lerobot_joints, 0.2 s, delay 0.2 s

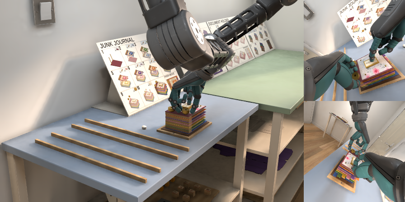R joints 16 59 -78 111 88 -34 -81, 182 -133 77, -5 15 -99, -26 95 16, 0, tips 33 78 95, 29 110 121, 5 40 64, -10 38 59. L joints -37 8 -61 105 -66 -79 94, 105 -15 92, 0 -1 -100, -91 -42 1, 28, tips 15 -25 124, 24 -68 125, 7 -69 125, -10 -40 66. Torso joints 648. Base. Camera -704 787 496, 74 -60 -32, -63 -78 0
{"right_j1.pos": 16.2, "right_j2.pos": 59.2, "right_j3.pos": -78.0, "right_j4.pos": 111.1, "right_j5.pos": 88.1, "right_j6.pos": -33.7, "right_j7.pos": -81.2, "right_grip.pos": 0, "right_thumb_x.pos": 32.6, "right_thumb_y.pos": 77.9, "right_thumb_z.pos": 94.8, "right_index_x.pos": 28.8, "right_index_y.pos": 109.8, "right_index_z.pos": 121.2, "right_middle_x.pos": 5.4, "right_middle_y.pos": 40.0, "right_middle_z.pos": 64.3, "right_ring_x.pos": -10.1, "right_ring_y.pos": 38.0, "right_ring_z.pos": 58.8, "left_j1.pos": -37.2, "left_j2.pos": 7.8, "left_j3.pos": -60.6, "left_j4.pos": 105.2, "left_j5.pos": -66.0, "left_j6.pos": -79.5, "left_j7.pos": 93.6, "left_grip.pos": 30, "left_thumb_x.pos": 15.0, "left_thumb_y.pos": -25.1, "left_thumb_z.pos": 124.1, "left_index_x.pos": 24.2, "left_index_y.pos": -68.4, "left_index_z.pos": 124.9, "left_middle_x.pos": 6.6, "left_middle_y.pos": -68.6, "left_middle_z.pos": 124.7, "left_ring_x.pos": -9.9, "left_ring_y.pos": -40.4, "left_ring_z.pos": 65.6, "t1.pos": 648.4, "forward.pos": 0.0, "left.pos": 0.0, "turn_left.pos": 0.0}

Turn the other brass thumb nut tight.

{"right_j1.pos": 16.3, "right_j2.pos": 59.1, "right_j3.pos": -78.5, "right_j4.pos": 111.1, "right_j5.pos": 85.8, "right_j6.pos": -33.4, "right_j7.pos": -79.4, "right_grip.pos": 0, "right_thumb_x.pos": 32.9, "right_thumb_y.pos": 78.0, "right_thumb_z.pos": 95.1, "right_index_x.pos": 27.8, "right_index_y.pos": 103.2, "right_index_z.pos": 123.5, "right_middle_x.pos": 5.4, "right_middle_y.pos": 40.1, "right_middle_z.pos": 64.3, "right_ring_x.pos": -10.0, "right_ring_y.pos": 37.3, "right_ring_z.pos": 59.2, "left_j1.pos": -33.2, "left_j2.pos": -5.9, "left_j3.pos": -57.8, "left_j4.pos": 94.9, "left_j5.pos": -61.2, "left_j6.pos": -103.5, "left_j7.pos": 124.8, "left_grip.pos": 29, "left_thumb_x.pos": 15.2, "left_thumb_y.pos": -25.6, "left_thumb_z.pos": 124.1, "left_index_x.pos": 24.1, "left_index_y.pos": -67.7, "left_index_z.pos": 124.8, "left_middle_x.pos": 6.1, "left_middle_y.pos": -68.4, "left_middle_z.pos": 124.6, "left_ring_x.pos": -10.0, "left_ring_y.pos": -40.4, "left_ring_z.pos": 65.7, "t1.pos": 647.9, "forward.pos": 0.0, "left.pos": -0.2, "turn_left.pos": 0.0}
